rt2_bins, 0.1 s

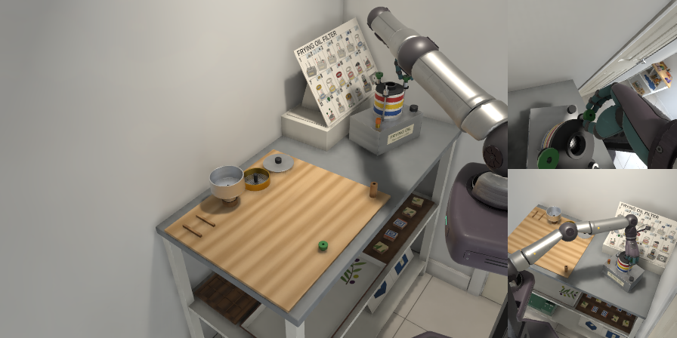R 354 -616 1113, 0 0 -100, -94 -34 0, 21, tips 15 27 124, 24 63 125, 7 63 125, -10 42 56, -22 42 51. Base. Camera 198 854 1769, 39 -71 -59, -90 -42 -8

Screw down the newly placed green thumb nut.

0 128 127 128 128 128 149 181 128 126 128 128 129 128 128 129 128 128 128 128 128 128 128 128 128 128
